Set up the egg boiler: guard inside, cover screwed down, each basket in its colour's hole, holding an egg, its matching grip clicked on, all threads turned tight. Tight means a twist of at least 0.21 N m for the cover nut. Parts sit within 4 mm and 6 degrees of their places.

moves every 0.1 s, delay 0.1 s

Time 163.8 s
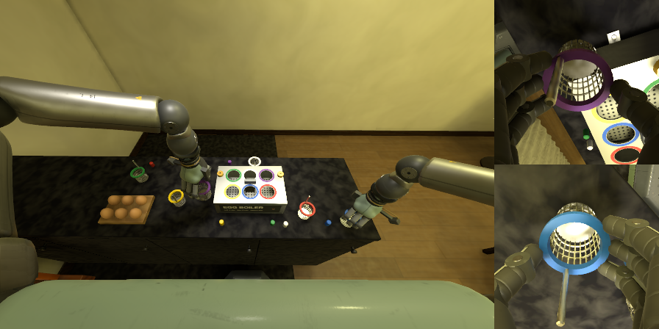C551 R609666316500600500428500430060t500459645i523531647m500537646r477527647e641554264 L461633333500600500553501585061t500540645i523470647m500462647r477470647e401531310 E500552

L548492520500538499500
L548492520500538499500
L548492519501538499500
L548492519501538499500
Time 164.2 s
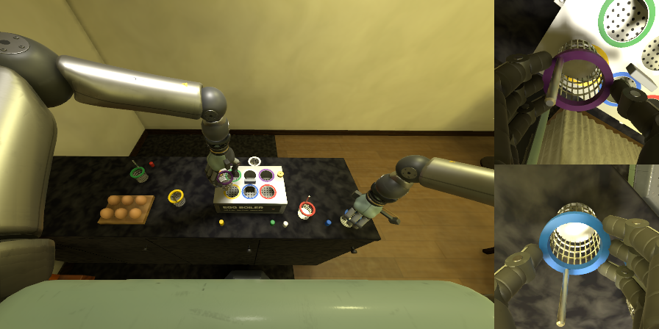C551 R609666316500600500428500430060t500459645i523531647m500537646r477527647e641554263 L483629343500600499591500542061t500540645i523470647m500462647r477470647e423527317 E500552

L548492520500538500500
L547492520500537500500
L546494519501537499500
L544501517501536499500
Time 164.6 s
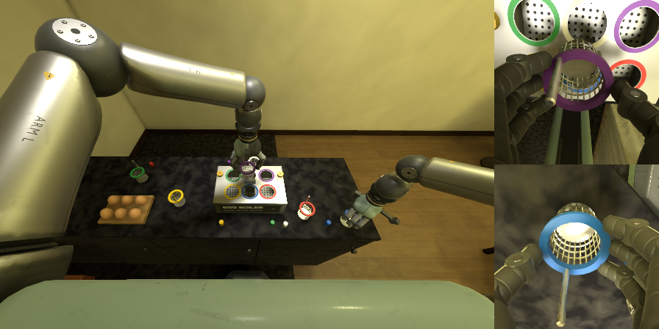C551 R608666316500600500428500430060t500459645i523531647m500537646r477527647e641554263 L504625352499600499599501486061t500540645i523470647m500462647r477470647e447524318 E500552

L538507515500533499500
L525513510500524499500
L511516504501515499500
L502512501
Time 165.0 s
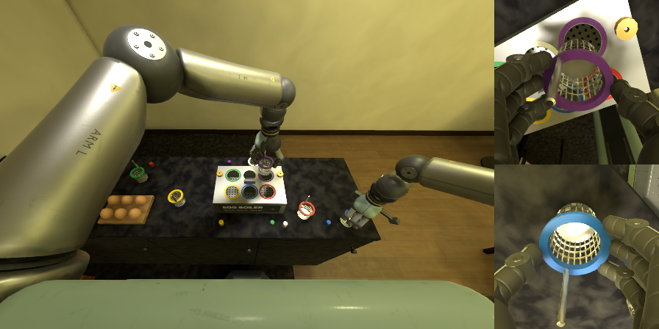C551 R608666316500600500428500430060t500459645i523531647m500537646r477527647e640554264 L518629358500600499584500446061t500540645i523470647m500462647r477470647e462528316 E500552

L498504500501502500500
hold
L499500498
hold
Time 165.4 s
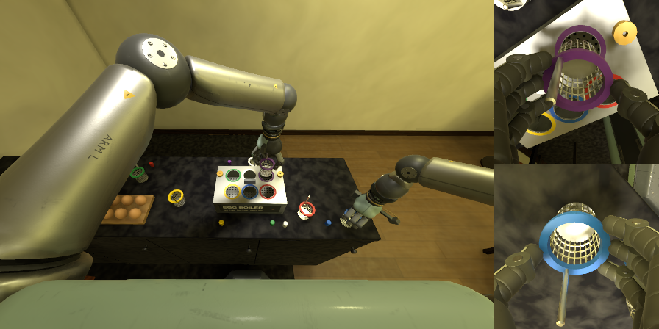C551 R608666316500600500428500430060t500459645i523531647m500537647r477527647e641554263 L519631359499600500581500442061t500540645i523470647m500462647r477470647e464529316 E500552

hold
hold
L497500498
L497500498
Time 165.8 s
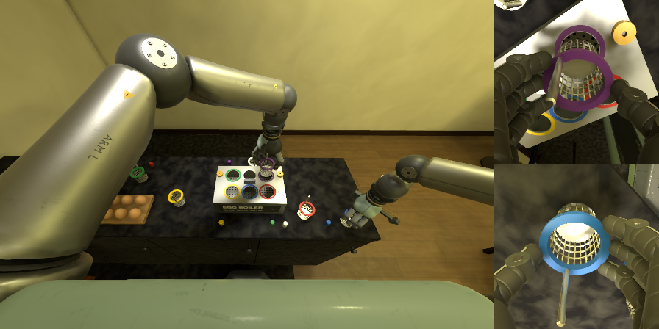C551 R608666316500600500428500430060t500459645i523531647m500537647r477527647e641554263 L519631358500600500582500442061t500540645i523470647m500462647r477470647e463529316 E500552

hold
hold
L501509499500498500500
L503517498500496500500
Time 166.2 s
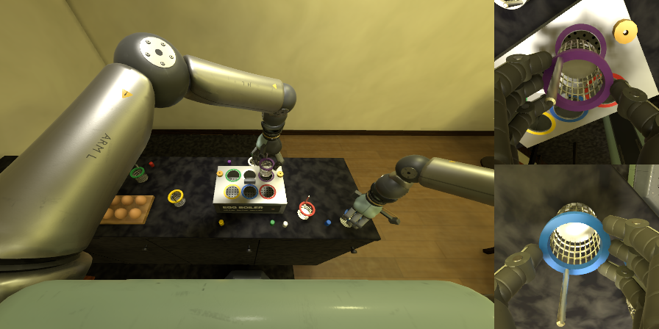C551 R608666316500600500428500430060t500459645i523531647m500537647r477527647e641554264 L519633359500600500582500443061t500540645i523470647m500462647r477470647e463530316 E500552

L502519498e505518503
L500518499e502521504
L499522498
L499526498t500493500i500505499m500503500r500504500
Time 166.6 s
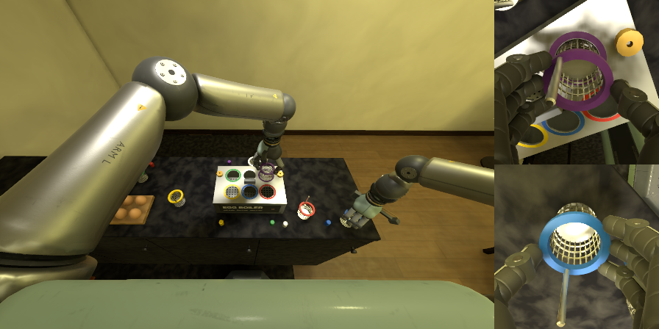C551 R608666316500600500428500430060t500459645i523531647m500537647r477527647e641554263 L520641358499600500584500445061t500540645i523470647m500462647r477470647e464538318 E500552

L500524498t500498500i500502500m500501500r500501500
L499518498t500501500i500499500m500499500r500499500
L499510499e501510501
Li500499500m500499500r500499500
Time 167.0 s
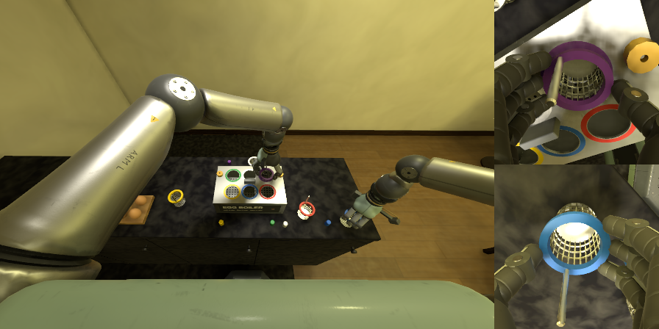C551 R608666316500600500428500430060t500459645i523531647m500537647r477527647e640554263 L520649358499600500584501445063t500542645i523469647m500461647r477469647e465544318 E500552

Lt500501500i500499500m500499500r500499500
Lt500503500i500497500m500497500r500497500
R499501499 Lt500507500i500491500m500493500r500491500
Lt500509500i500486500m500491500r500485500
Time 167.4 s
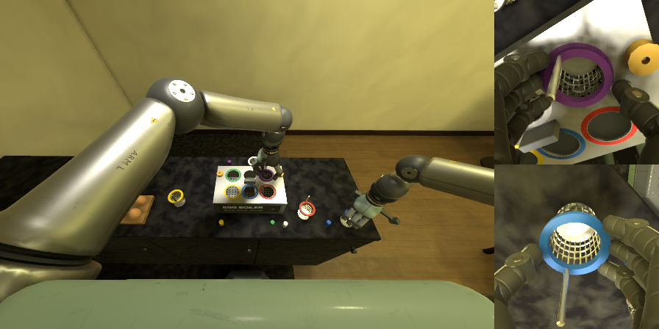C551 R608666316500600500428500430060t500459645i523531647m500537647r477527647e641554263 L520649358499600500584500445069t500544645i523465647m500458647r477466647e465544318 E500552

Lt500507500i500487500
Lt500503500m500497500
R499499499 L498499498
R499490499 L498492498501498500500t500499500r500498500
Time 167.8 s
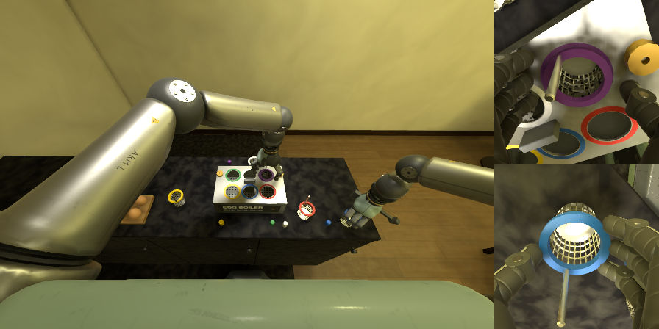C551 R608665316500600500428500430060t500459645i523531647m500537647r477527647e641554263 L520649358499600500584501445080t500550645i523453647m500452647r477454647e465544318 E500552

R499479499 L496485499501496500500
R498466499500502500500 L489482497500488500500
R497455499500503500500 L482483495500479500500
R492449501500503500500 L473487494500468499500
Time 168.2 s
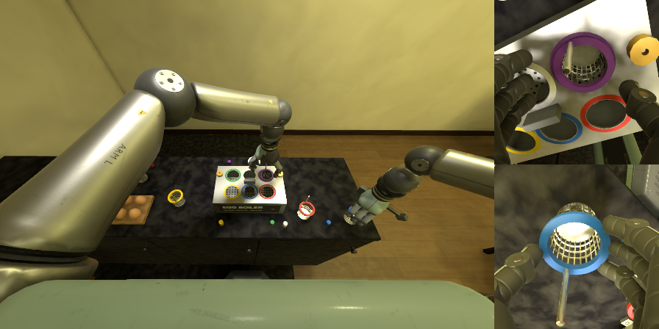C551 R608651316500600500427500432060t500459645i523531647m500537647r477527647e642552258 L516642357499600501592501461080t500550645i523453647m500452647r477453647e458539319 E500552

R484450502500504499500 L467492493500459500500
R469460505500504499500e493483519 L464497494500455500500
R457473508500504500500e489480532 L465500494500455500500
R450485510500505500500e484479541 L464502493499454500500e467500501
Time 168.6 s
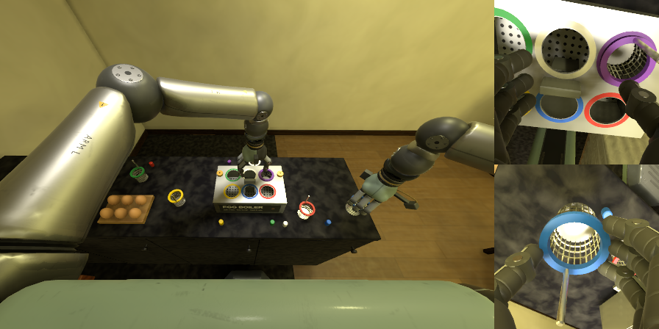C551 R596633319500600501423501437060t500459645i523531647m500537647r477527647e640546264 L501640355500600500597500525080t500550645i523453647m500452647r477453647e441541322 E500552

R446495509499504500500e478477548 L465502493500453500500e468498499
R446499509500504500500e473477548 L465502493500454500500e471496497
R446499509501504501500e469481546 L465502492500454500500e470497495
R445499509500504501500 L464502492500453500500e467503495
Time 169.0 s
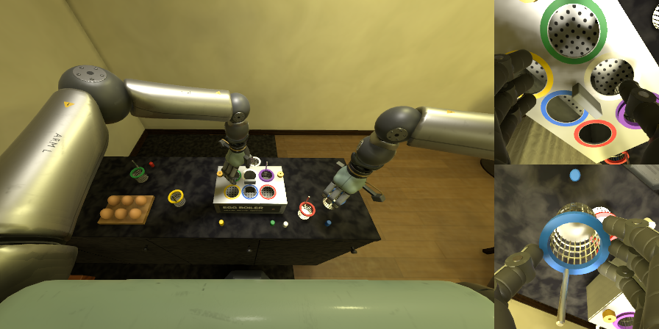C551 R573632322501600500419501442060t500459645i523531647m500537647r477527647e629537284 L486641352500600500557500582080t500550645i523453647m500452647r477453647e426540320 E500552

R444500509500505501500 L464503492500453500500e468499493
R445500509500505500500 L465503493500454500500e471497492
R445499509500504500500 L466502493500454500500
R446499510501504501500e453490534 L465502493500454500500e471505489
